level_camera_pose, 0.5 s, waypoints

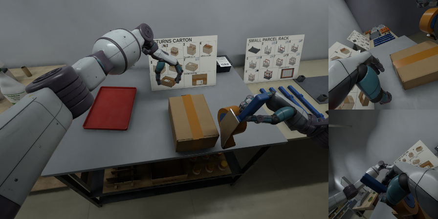R 269 391 336, -98 8 -20, -21 -19 96, 16, tips 21 37 153, 29 74 155, 6 74 153. L 22 537 678, 3 98 -20, -98 -2 -22, 75, tips 21 -10 153, 30 -105 154, 6 -106 154. Base. Head -8 49. Camera 756, 0 75 66, 100 0 0
R567598334402508480479481596016t500500500i500500500m500500500 L506634420503598480402498478075t500500500i500500500m500500500 B500500500 E500500

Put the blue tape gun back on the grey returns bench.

R584596357409516462460489591001t496527491i500487495m501489495 L506635420503598480402498478075
